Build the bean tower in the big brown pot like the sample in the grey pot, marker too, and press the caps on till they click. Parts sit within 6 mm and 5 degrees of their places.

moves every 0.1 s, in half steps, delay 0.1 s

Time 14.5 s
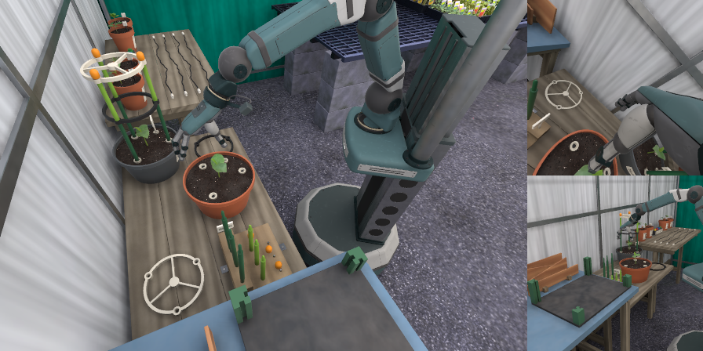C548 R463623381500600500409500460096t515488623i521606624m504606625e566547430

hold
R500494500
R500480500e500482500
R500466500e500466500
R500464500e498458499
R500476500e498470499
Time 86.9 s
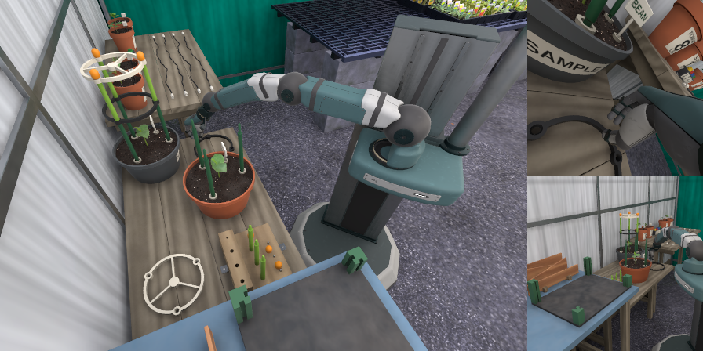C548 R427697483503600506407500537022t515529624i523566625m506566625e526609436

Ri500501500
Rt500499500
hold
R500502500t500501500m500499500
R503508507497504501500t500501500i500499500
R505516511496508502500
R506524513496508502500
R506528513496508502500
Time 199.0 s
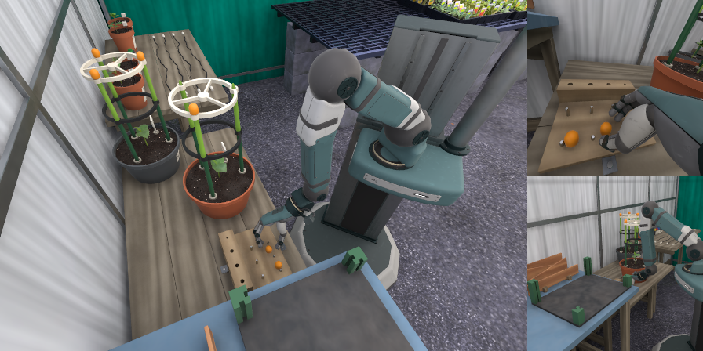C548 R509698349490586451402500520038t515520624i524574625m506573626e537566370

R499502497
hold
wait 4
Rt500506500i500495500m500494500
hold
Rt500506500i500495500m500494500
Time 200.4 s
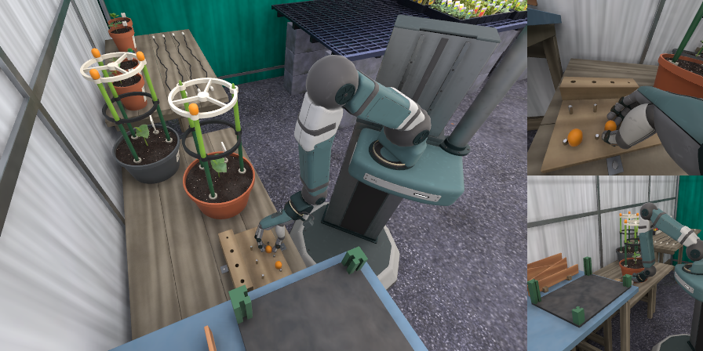C548 R509699348491586451402500519019t515529625i524564625m506562626e536568369

R503500499i500495500
Ri500494500
Rt500504499i500499499m500498499
Rt501509498i499499499m500497499
Rt501511498i499498499m500496499
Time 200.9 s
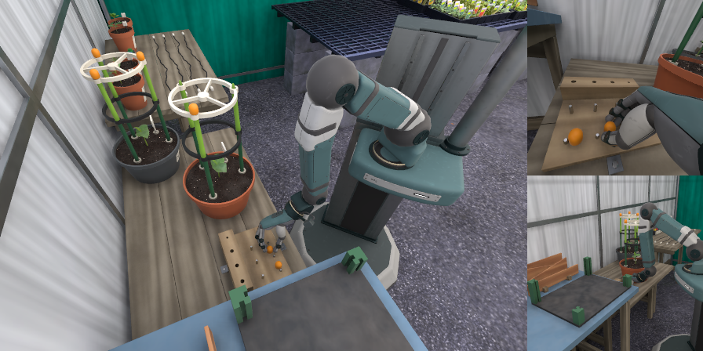C548 R509699348491586451402500519017t515527625i524558626m506561625e536568369

Rt501508498
Rt501508498i499495498m500495498
Rt501509498
hold
hold
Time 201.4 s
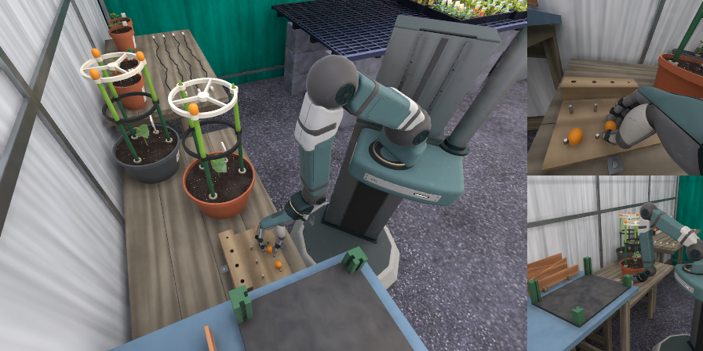C548 R509699348491586451402500519015t515530624i524559625m507561625e536568369

hold
hold
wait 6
R500490500
R500474500
R497460498
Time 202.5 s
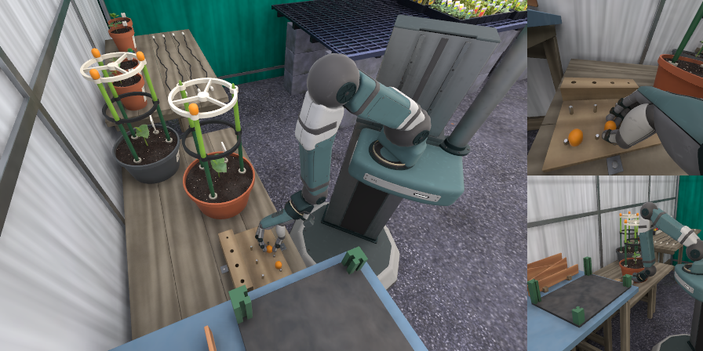C548 R509698348491586451402500519015t515530624i524559625m507561625e537567369

R492454497
R482444495
R468428491
R458412491
R452402492500502500500
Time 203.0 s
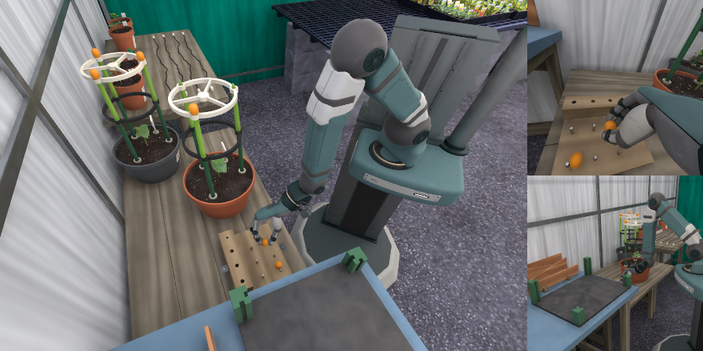C548 R504683347490586451402500519015t515530624i524559625m507561625e546554374

R450396496500504500500
R452394497499504502500
R452394499499504502500
R452396504500504500500
R452396507500506500500
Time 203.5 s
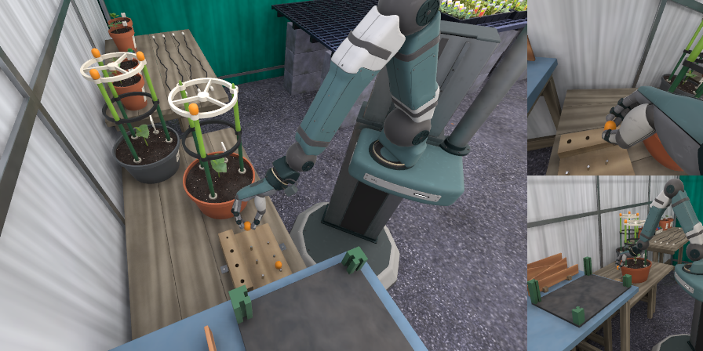C548 R492657346488586451403499522015t515530624i524559625m507561625e566538383

R453394509
R453394512501506503500
R455396518499506502500
R457396522500508500500
R457396524500508500500
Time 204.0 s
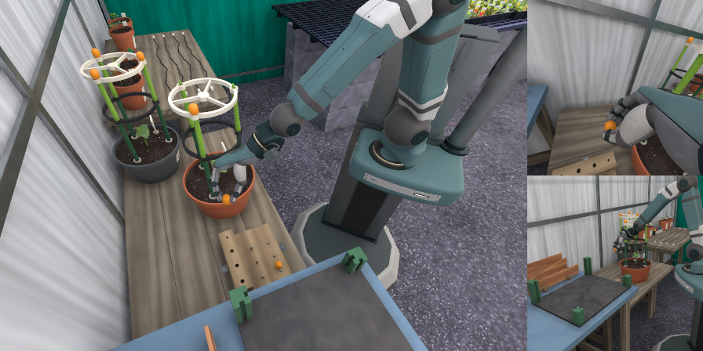C548 R480630349485586451404499527015t515530624i524559625m507561625e581532390

R458396527499508502500
R459398533501508503500
R462400539502510501500i499496499m499494498
R463402545500510500500
R464402550499512502500
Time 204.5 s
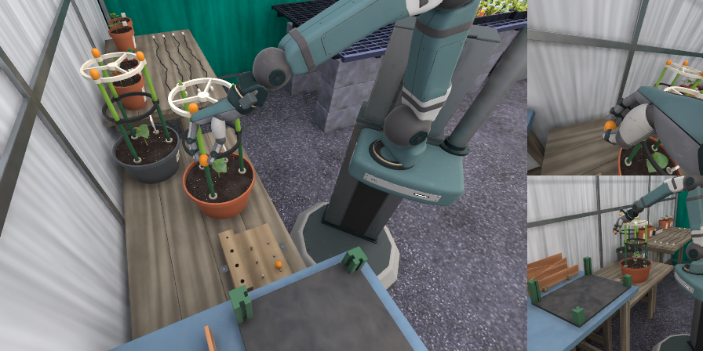C548 R469603357481586453406499535015t515530624i524559625m506560625e588530394

R465406556499514502500
R468410565500514500500
R468416573502514501500
R470424581502516501500
R473432590499518502500
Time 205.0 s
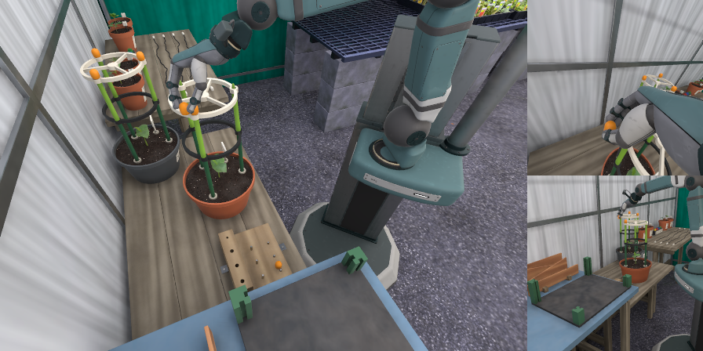C548 R461580373475586455411498546015t515530624i524559625m506560625e589530395

R475446599499520502500t500509498
R478460605502520501500t500510497i499495498m500494497
R477480610500520500500t500512497i499494498
R476500611500522500500t501513496m500493497
R473522605502520501500
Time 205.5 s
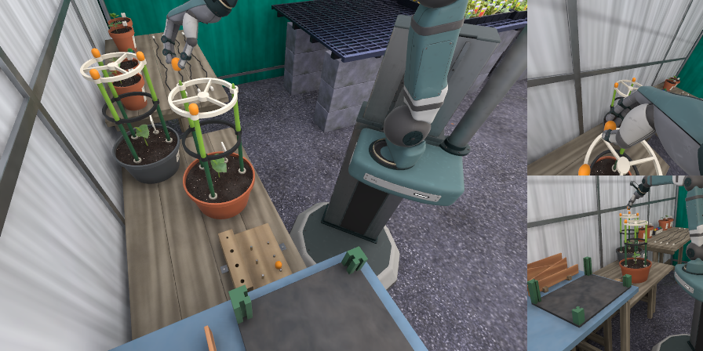C548 R454569398467586460421498561014t515530624i524559625m506560625e585531398

R471542594502516501500
R475552570502512501500
R481550543
R488544521500504500500t501510497m500494497
R496540509t500508498i499496499
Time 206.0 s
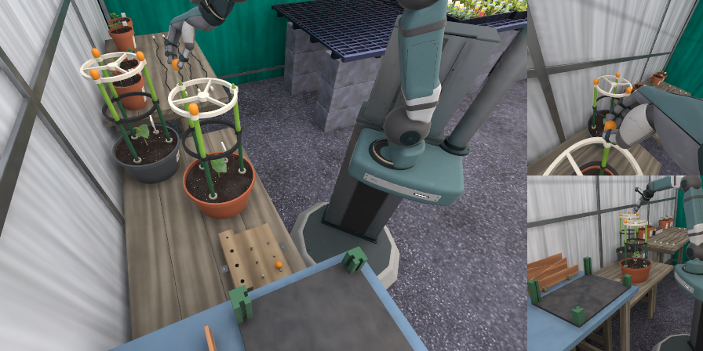C548 R447580415463586464427497569014t515531624i524559625m506560625e577533401

R499532504
R502514501m500495498
hold
hold
hold
hold
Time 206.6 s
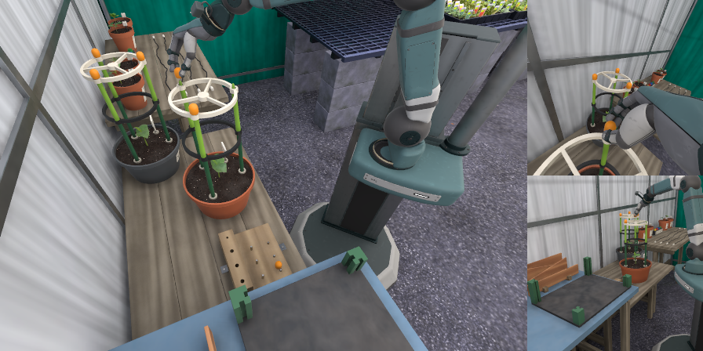C548 R447585416463586464428498569015t515530624i524559625m507560625e576533402

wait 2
R497506501502498501500
R494512501
R497518501502498501500
R500520500
R506520502
R507520504500502500500
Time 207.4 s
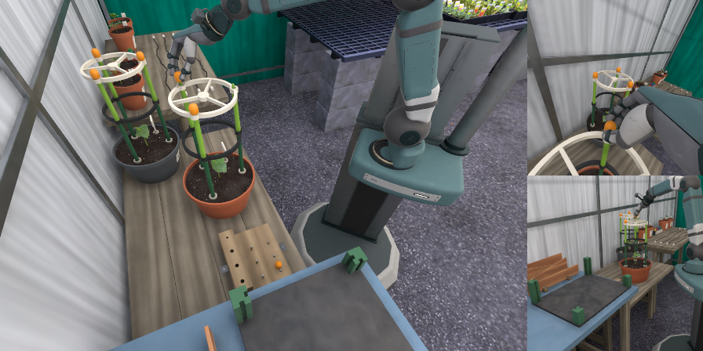C548 R447588416462586465427496568015t515530624i524559625m507560625e576533402

R505512503
hold
Rt501510497i499495498m499494497
R500504500t502512497m499493497
Rt501509498i499496499m500495498
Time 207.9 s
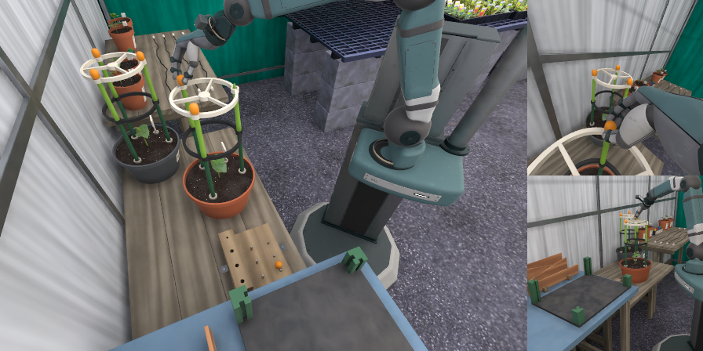C548 R448590417462586465428496569014t515530624i524559625m506560625e576533402

R500502500t500503500i500499500m500499500
R500500500t499499500i500501500m501501500
R502494501t499497500i500503500m500503500
R506488502t500496500i500504500m500504500
R509480504501500498500
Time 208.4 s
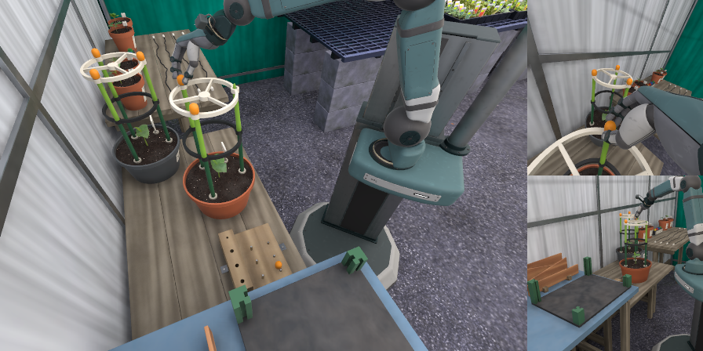C548 R448590417462586465428496569018t515528625i524561625m507562625e576533402

R511476505503498495500t500499500i500505500m500503500
R507480504508492491500t500501500m500502500
R502486501512486489500
R497492498514482486500
R493494496518478483500m500501500
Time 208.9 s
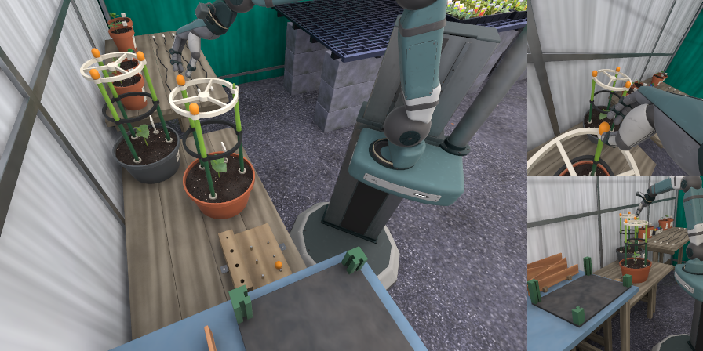C548 R450585418469589468424497565025t515526625i524567625m506566625e577533402

R493494496521474483500
R493494496520472484500
R493494496519472486500
R492496494521472487500
R494496494518474491500
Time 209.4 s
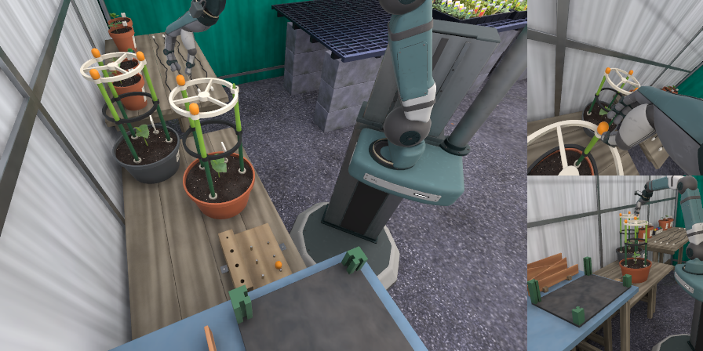C548 R449584418488597479411499546025t515527625i524567626m506567625e570535403

R496496495517476492500
R498496496513482494500
R497498498508488496500
R498500499504494498500
hold
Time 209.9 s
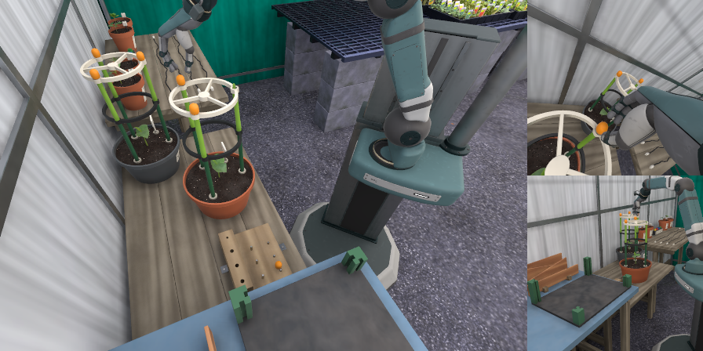C548 R448583417497600491404500529025t515527625i524567626m506567625e566537403

hold
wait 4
Rt500506500i500494500m500496500
hold
Rt500506500i500494500m500496500
Rt500505500i499494500m500496500
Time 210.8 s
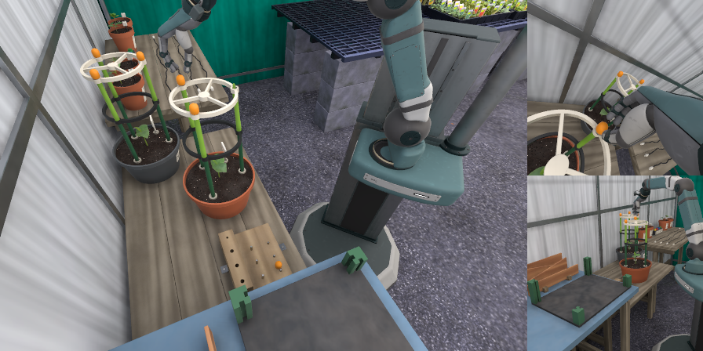C548 R448583417497600491404500528018t515531625i524563626m506564625e566537403

Rt500505500i500495500m500496500
Rt500504500m500495501
Rm500495501
Rt500507498i499496499m500497499
R498504499t500501500i500499500m500498499
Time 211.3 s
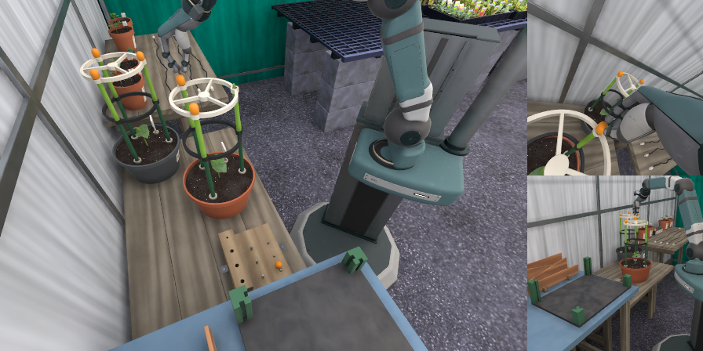C548 R448583417497600491404500528005t515537625i524556626m506557626e566537403

R497512498t500499500
R496520499
R497524501i500501500
R502528501
R503534502
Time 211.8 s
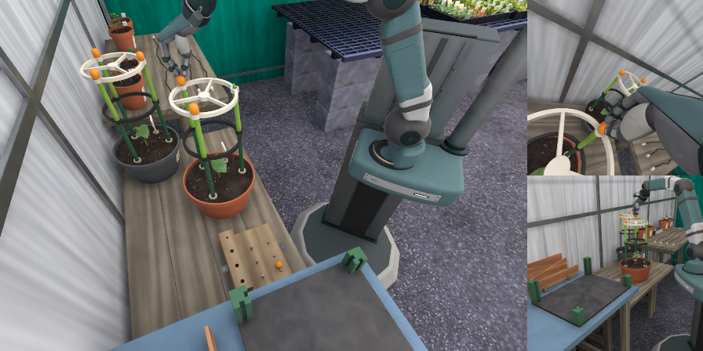C548 R448587417497600491404500527002t515538624i524555625m506556625e565538403

R502546504m500501501
R502554504
R501556503t500502500i499500500
hold
Rt501504499i498496499m500498499
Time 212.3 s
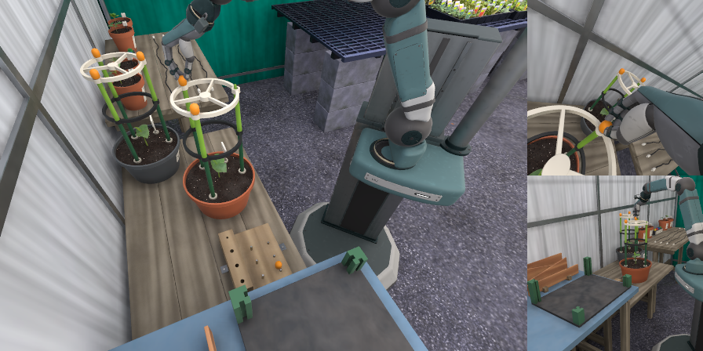C548 R449589417494600492404497528006t515537624i525558626m506557626e567537403

Rt501506498i499495498m500496498
R498552503
R498542503t501503500i499497500m500498500
R499522502t500500501i499500501m500500501
R497500501t500497500i499502500m500503500
R500478500t500495500i500504500m500505500
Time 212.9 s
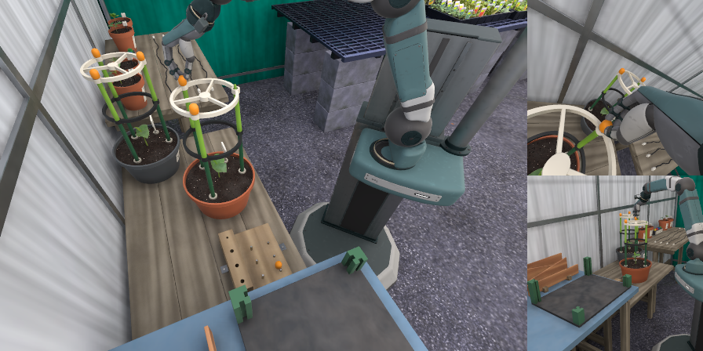C548 R449588417495600492404498528006t515537624i525559626m506557626e567537403

R502462494t500489500i500510500m500512499
R504456483500498500500t500485501i500514500m500515500
R502460461497496501500i499510500m500511500
R501462433497492501500
R503466408496490502500t501498500
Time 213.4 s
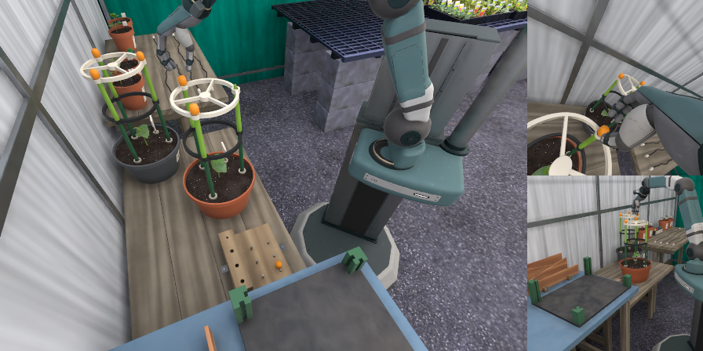C548 R449581414497600491404500526035t514522625i524573626m506572626e567537402

R506476394494488501500
R508496387492488502500
R511520387492490502500
R514546392490492501500
R521564401490494501500
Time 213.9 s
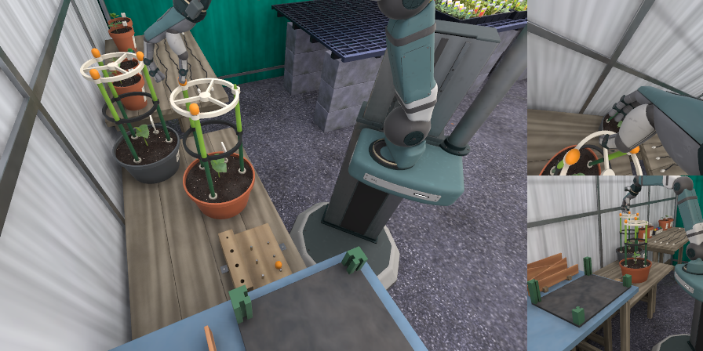C548 R451577388497599485401499517038t515521625i524574626m506574626e570535396

R526578414489496502500
R531586425489500502500
R536592435489502502500
R538598443489502502500
R541598450489502502500
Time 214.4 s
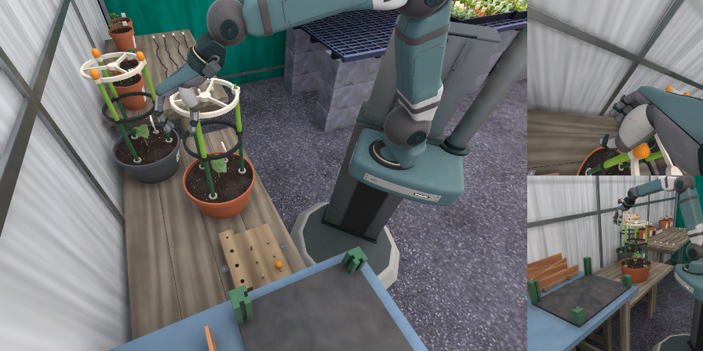C548 R458597367496597476401500515038t515521625i524574626m506574626e575534393

R543598457490502501500
R546602461490502501500
R548602465490504501500
R553602468489502502500
R553600471490502501500
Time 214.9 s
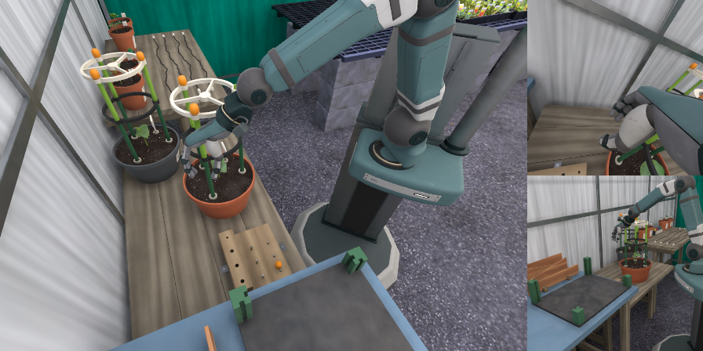C548 R469623356494594467401500517038t515521625i524574626m506574626e576533391

R555600472490500501500
R557600473492500502500
R560600475492500502500
R562598479493498500500
R562598479493498500500
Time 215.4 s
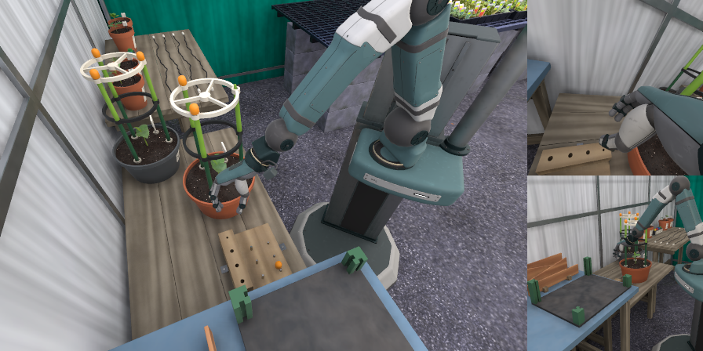C548 R483649349492591460402500518038t515521625i524574626m506574626e571536387

R565596478493498500500
R567596480492496502500
R568594481494496501500
R570592482494494501500
R570590482494494501500
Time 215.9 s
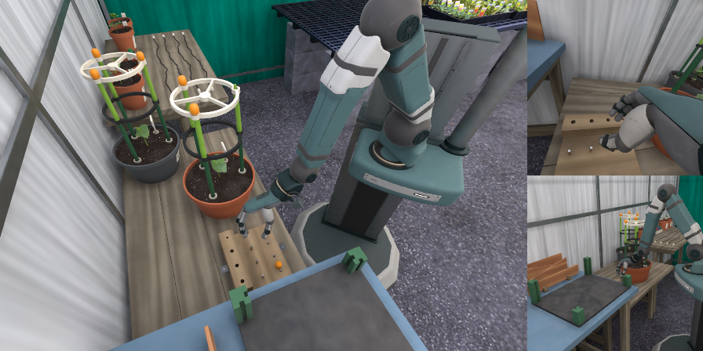C548 R500673344493589454401500515038t515521625i524574626m506574626e557545378

R565582481494492501500
R557570483496494499500
R541554482496494499500
R523542479498494499500
R507534476500494500500
